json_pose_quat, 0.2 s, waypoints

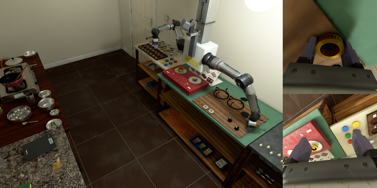R 199 -530 1138, 0 0 -100, -29 -96 0, 94. L 15 764 808, 0 0 -100, 75 66 0, 58. Base. Camera 1449 1289 2165, -39 -67 -63, -86 51 -1
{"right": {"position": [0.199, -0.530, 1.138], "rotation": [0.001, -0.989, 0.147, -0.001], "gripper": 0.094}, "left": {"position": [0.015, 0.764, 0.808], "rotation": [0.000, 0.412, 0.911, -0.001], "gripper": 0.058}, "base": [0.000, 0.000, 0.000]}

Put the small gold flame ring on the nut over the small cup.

{"left": {"position": [0.014, 0.763, 0.810], "rotation": [0.001, 0.412, 0.911, -0.001], "gripper": 0.050}}
